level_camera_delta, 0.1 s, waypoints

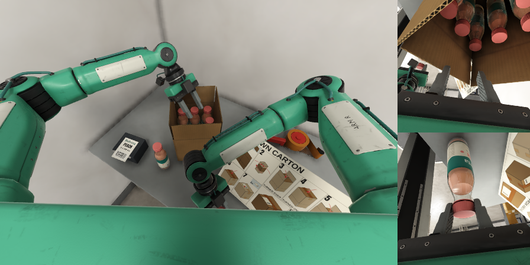R 73 608 95, 38 81 -44, 76 1 65, 37. L -15 472 422, 46 80 -38, 65 -1 76, 49. Base. Head 2 55. Camera 792, 0 83 56, 100 0 0

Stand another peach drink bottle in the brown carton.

R501464499501500501463 L499452504500501500505 B500500500 E501500
